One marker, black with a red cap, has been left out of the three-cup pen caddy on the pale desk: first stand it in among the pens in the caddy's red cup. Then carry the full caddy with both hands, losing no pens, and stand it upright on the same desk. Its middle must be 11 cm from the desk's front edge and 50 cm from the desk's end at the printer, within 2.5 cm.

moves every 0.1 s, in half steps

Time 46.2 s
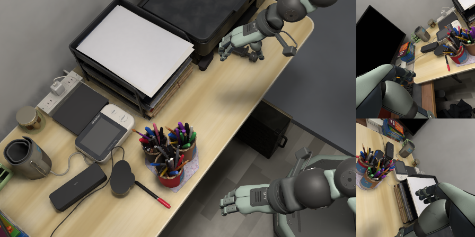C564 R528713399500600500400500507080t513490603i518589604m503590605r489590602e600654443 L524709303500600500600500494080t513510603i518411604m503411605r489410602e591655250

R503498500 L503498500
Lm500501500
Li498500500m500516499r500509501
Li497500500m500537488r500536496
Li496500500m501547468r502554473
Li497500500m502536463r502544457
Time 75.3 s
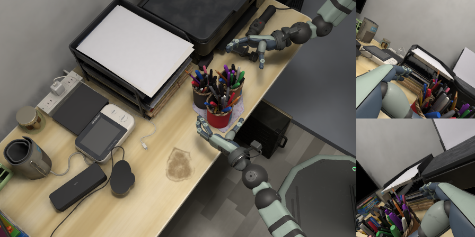C564 R536761431439514422421500561080t512477596i517601597m503602598r490602595e629712473 L514760378506509599600500494080t513522596i517399598m503398598r490398595e563740267

hold
hold
L502500496
R502498496
hold
hold
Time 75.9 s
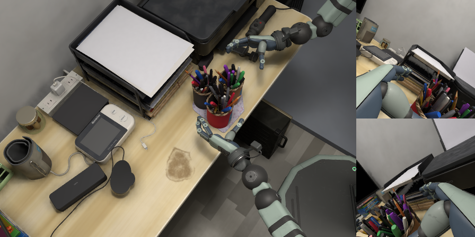C564 R536761430439514422421500561080t512477596i517601597m503602598r490602595e629712473 L514761378506509599600500494080t513522596i517399598m503398598r490398595e563740267

R502498499
hold
hold
hold
hold
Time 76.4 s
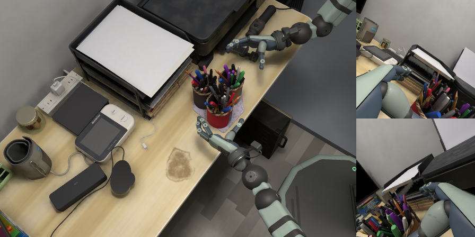C564 R536761430439514422421500561080t512477596i517601597m503602598r490602595e629712473 L514761378506509599600500494080t513522596i517399598m503398598r490398595e563740267

hold
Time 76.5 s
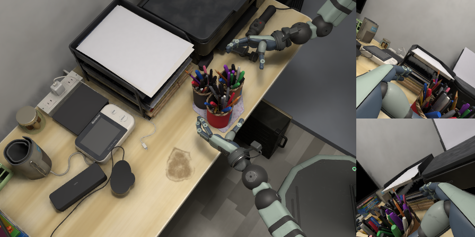C564 R536761430439514422421500561080t512477596i517601597m503602598r490602595e629712473 L514761378506509599600500494080t513522596i517399598m503398598r490398595e563740267

hold
hold
hold
hold
hold
hold
hold
hold
hold
Li500498498
done
